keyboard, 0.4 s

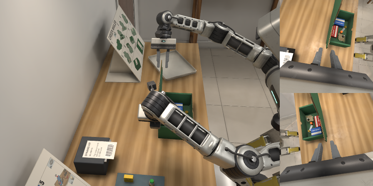R 81 651 969, -6 85 -53, -99 0 13, 26. L 38 651 621, 6 85 52, 99 1 -13, 26. Base. Camera 1688, -2 64 77, 100 3 0

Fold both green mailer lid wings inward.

R> a1 f15 s10 q1 L> d2 f16 w10 q1 x3
